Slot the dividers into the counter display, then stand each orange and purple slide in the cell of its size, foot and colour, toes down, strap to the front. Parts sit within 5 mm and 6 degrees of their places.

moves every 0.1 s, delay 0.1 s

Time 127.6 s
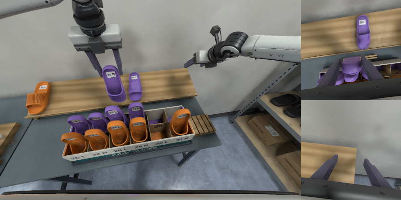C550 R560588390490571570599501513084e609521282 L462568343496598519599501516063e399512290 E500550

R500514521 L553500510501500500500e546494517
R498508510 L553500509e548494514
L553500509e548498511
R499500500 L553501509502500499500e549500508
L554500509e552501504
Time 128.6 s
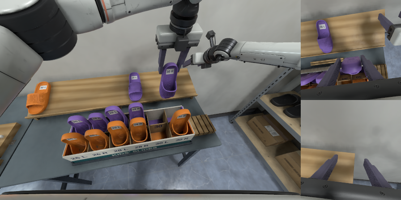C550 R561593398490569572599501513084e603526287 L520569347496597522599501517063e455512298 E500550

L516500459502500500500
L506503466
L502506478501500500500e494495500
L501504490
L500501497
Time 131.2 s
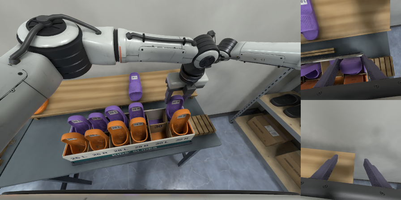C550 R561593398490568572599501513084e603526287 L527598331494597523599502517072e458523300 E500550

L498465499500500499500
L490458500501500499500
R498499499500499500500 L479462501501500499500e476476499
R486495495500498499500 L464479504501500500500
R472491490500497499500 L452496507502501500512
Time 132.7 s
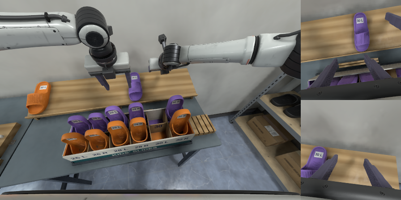C550 R507592385489569572599500514084e578524299 L461585341495595532599500515084e397516290 E500550

R449502488e459505506 L446505508502500501500
R450502489500500501500e457505504 L447505508502500501500
R453507494 L446505509502500501500
R459512501 L446505509503500501500
R473514508501500500500 L446505509e478509472
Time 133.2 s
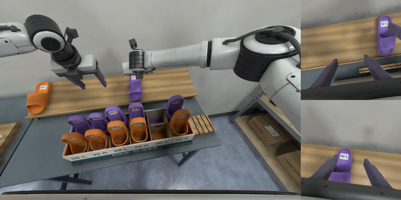C550 R480595380490569572599501513084e555527302 L430587346495593536599500514084e378521275 E500550

R488513511 L446504508502500501500e481506472
R498508509 L447504508503500501500e484507474
L447504508503500501500e487508477
L446505508502500501500
L446505509502500501500
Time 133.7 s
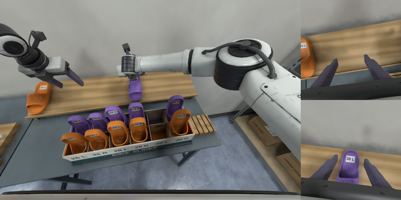C550 R474599384490568572599501513084e545532301 L401590351494591540599500514084e368526260 E500550

L446504509503500501500
L447504508503500501500
R500500500 L446504508
L446505509502500501500
L447505509503500501500e499502498
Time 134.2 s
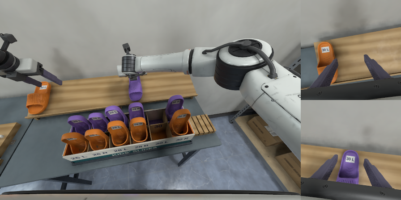C550 R474599384490568573599501513084e545532301 L370592356493590544599501514084e364530252 E500550

L447506508503500501500e501499502
L451510511503500501500
L458515514
L474519513501500501500
L489518512
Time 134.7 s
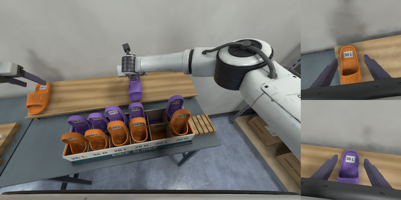C550 R474599384490568573599501513084e545532301 L344599362493588547599501513084e366531256 E500550

L498511507
hold
hold
L500500500
R500502501
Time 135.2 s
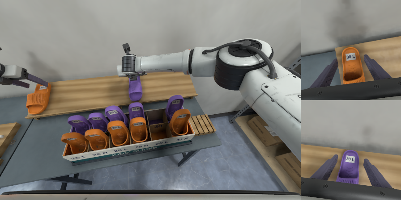C550 R474599384490568573599501513084e545532301 L343602364492588548599501513084e367533260 E500550

R499513508
R498524514
R497526514
R498520511500500500478
R499511506
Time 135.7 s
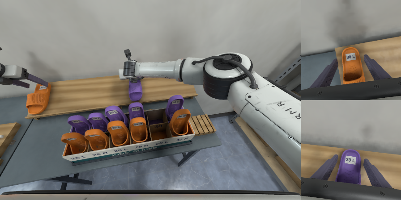C550 R474609389490568572599501513084e540539300 L343603364492588548599501513084e367533260 E500550

R499503504500500501479
hold
hold
hold
hold
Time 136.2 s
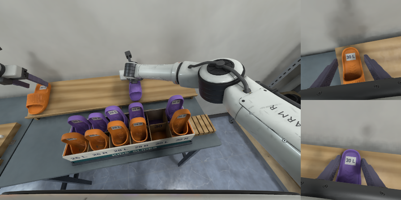C550 R473610391489568572599501513065e538542300 L343603364492588548599501513084e367533260 E500550

hold
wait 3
R501489496496500498500
R502477491491500497500
R502471486487499497500
R503471480484499498500
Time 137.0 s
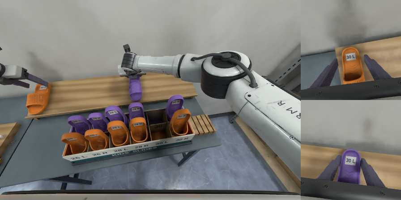C550 R474604388491575566599500513064e538538300 L343603364492588548599501513084e367533260 E500550

R503472476484499498500
R503475472484499498500
R504479468484499497500
R505484466484499497500
R505489466485499498500
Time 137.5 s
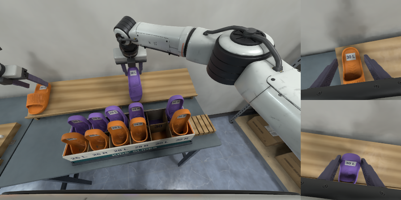C550 R476590373494591540599500515064e539527300 L343603364492588548599501513084e367533260 E500550

R505492468487500498500
R504496474489500498500
R503497480492500498500
R502489488495500499500
R502477494
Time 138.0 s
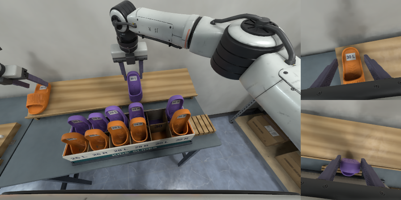C550 R478586359496598521599500516063e541524300 L343603364492588548599501513084e367533260 E500550

R508464494501500500500
R518458490502500500500
R534469486502500500500
R545485482503500500500
R546497473503500501500
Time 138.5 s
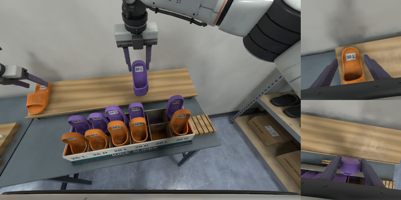C550 R489569353496597524599500516063e552514300 L343603364492588548599501513084e368533260 E500550

R539501463503500501500
R527502455502500500500
R515502453501500500500
R508505462501500500500
R504507475
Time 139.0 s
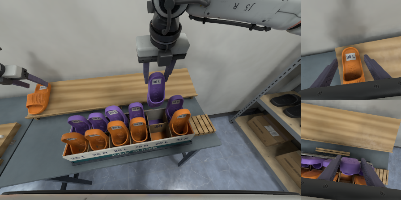C550 R504569332495595530599500517063e580511296 L343603364493588548599501513084e367533260 E500550

R502505488
hold
hold
R499501500
hold
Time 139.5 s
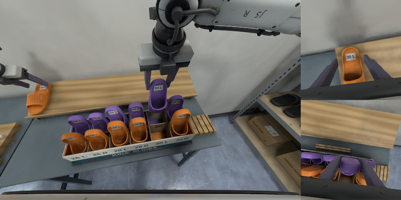C550 R505571327495595530599500517063e582511295 L343603364492588548599501513084e367533260 E500550

hold
R501510502497500499500 L499510505
R501521503495500499500 L498520511
R501532504 L498522512
R501538503499500499500 L499516508500500500477
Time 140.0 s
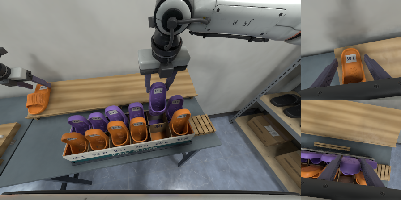C550 R505577328496597525599500517063e582514296 L343608367493588547599501513084e369535264 E500550

R501538500 L499508505
R500535500 L500503504501500500478
R500529500
R500521500 L500500501
R500511500
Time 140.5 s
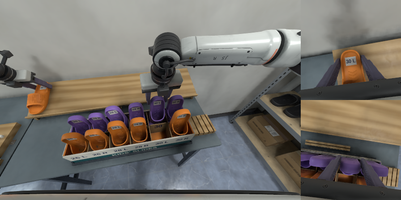C550 R505596328497597525599499517063e581524298 L342611369493587548599501513065e371537267 E500550

hold
hold
hold
R500500500
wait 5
R500500500500500500503 L500486494496500499500
R500500500500500500506 L501472487493500498500
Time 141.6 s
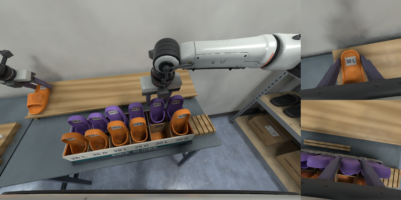C550 R505598328497597525599499517063e581525298 L342611369493588547599501513063e372537267 E500550

L503465479491499498500
R500500500500500500503 L505464472489499498500e496479492
L505467466489499498500
L506473461489499498500
L506481459489499498500
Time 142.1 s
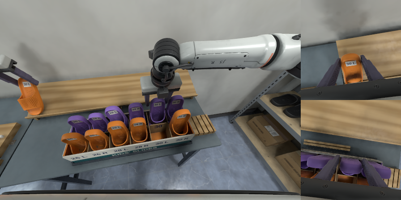C550 R505598328497597525599499517073e581525298 L344592355495595531599500515063e369528263 E500550

R500497500 L505489459489499498500
R500482499 L504496465491499498500
R502464499 L503499473493499499500
R509457503 L501492483495500499500
R519462509500500501500 L501480493498500499500
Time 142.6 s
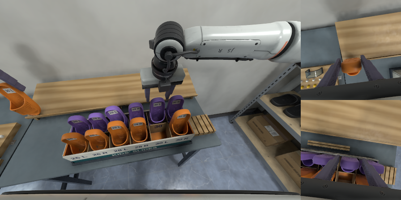C550 R506587328496597525599499517073e582521298 L347586337497599516599500516063e365527254 E500550

R533478517 L505462498e502489501
R544495524 L510450498501500500500e503484501
R548503527 L512446498501500501500e504483502
R548503527 L513447499501500501500e505484504
R548502528 L519451498501500500500e506482504
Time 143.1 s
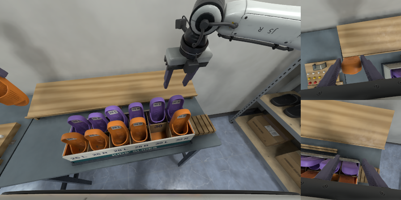C550 R527580339495597525599501517073e596519290 L351562336497598517599500517063e366521253 E500550

R548504527 L527456496501500500500
R545510526 L539467493501500500500
R538515525 L548479492501500500500
R522520518e505506497 L551490491501500500500
R508520511 L553498491
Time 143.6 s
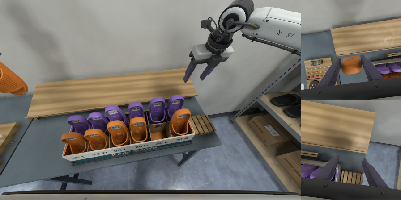C550 R551585353495597525599501517073e607524284 L370543332496598520599501517063e367514254 E500550

R500513505 L554501491
L555501491500501499500
L556501491e505492507
L556501491500500499500e507489509
L556501491e509488512
